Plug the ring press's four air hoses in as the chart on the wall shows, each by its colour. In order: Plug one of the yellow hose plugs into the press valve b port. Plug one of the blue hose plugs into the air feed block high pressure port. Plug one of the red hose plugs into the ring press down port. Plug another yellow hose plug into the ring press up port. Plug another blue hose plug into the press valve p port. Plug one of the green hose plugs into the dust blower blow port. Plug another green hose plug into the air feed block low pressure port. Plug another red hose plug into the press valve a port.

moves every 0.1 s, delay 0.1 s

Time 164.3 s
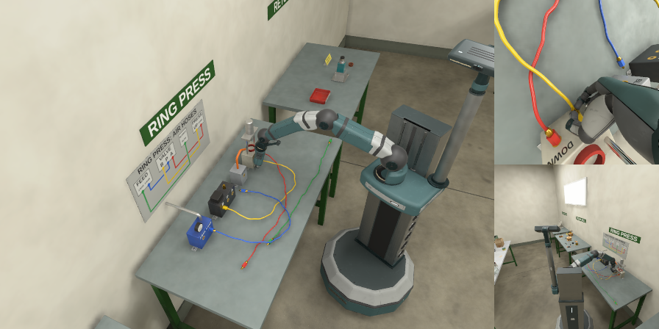C544 R499852626491572569468563429001t519535607i519556608m506545563e579750580

R495496505
R498498504
R500500502
R502502501
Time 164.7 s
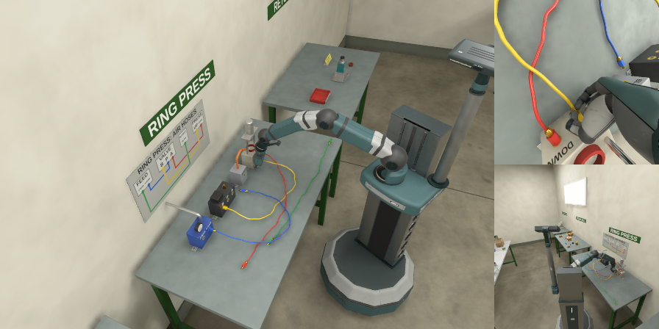C544 R499852626490572569468563429001t519535607i519556608m506545563e579750580

R502502501
R502502501
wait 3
R501502502t501515491i503485491
Rt500501500i500499500
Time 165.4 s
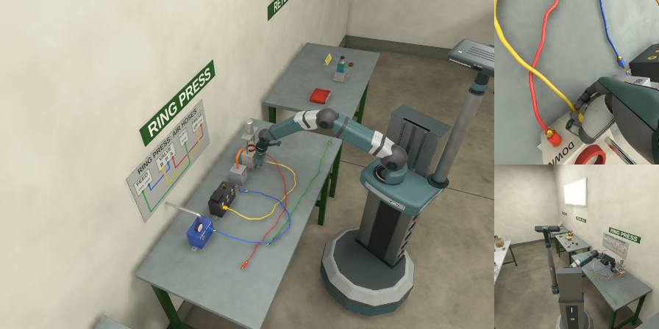C544 R499852626490572569467563430001t519535607i519556608m506545563e579749580

R500502502t500498500i500502500
R500500501t501496500i500504500
R501494494500499500500t500490500i499511500m500499503
R504487487500498500500t499490501i498513500m500499506
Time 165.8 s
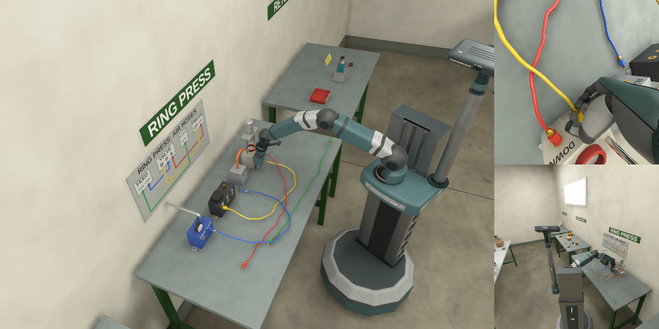C544 R499852626490572569467563430005t519532607i519559608m506545563e579749580

R510481482500498500500t499496499i499508499m500500506
R518479483t499500499i500502499m500500506
R531482489500501500500i500499500m500500506
R545485496500503500500
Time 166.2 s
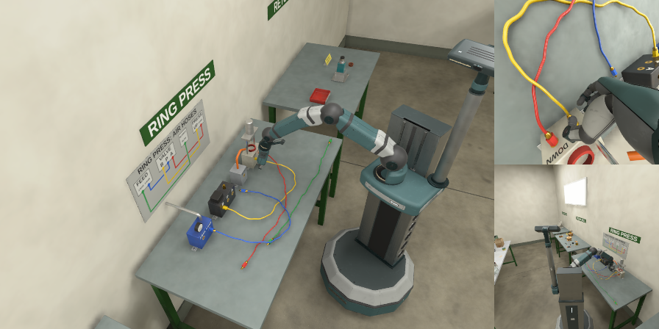C544 R504844620488572569468563429016t518525606i517569607m506544571e583740576

R553487499500504500500t500501500i500499500
R554487500500505499500
R554487501499506499500
R554487502499506499500
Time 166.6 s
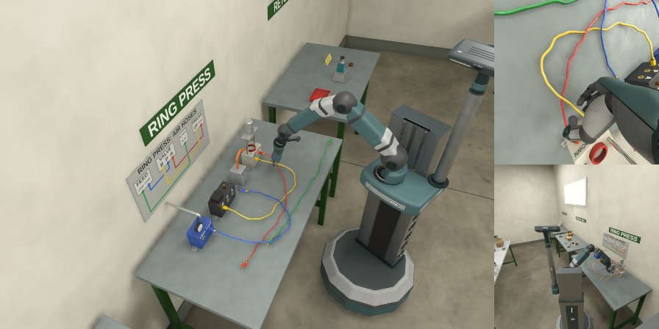C544 R526839620492571570464563431015t518526606i517568608m506544574e594725575

R554487501500506499500
R551488501500506500500
R543490502500506500500
R532493502499505499500
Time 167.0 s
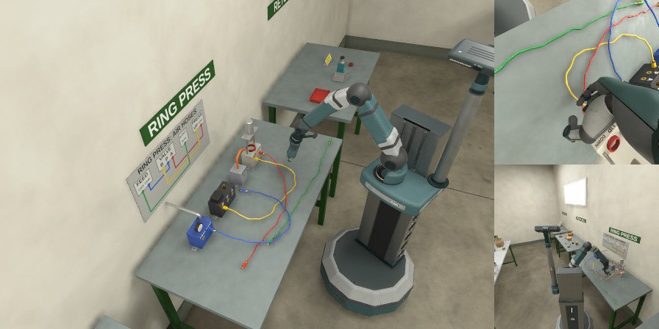C544 R547834621498571570458563434014t518526606i517568608m506544574e608714573

R518496502
hold
R502500501500500500500
R501500501
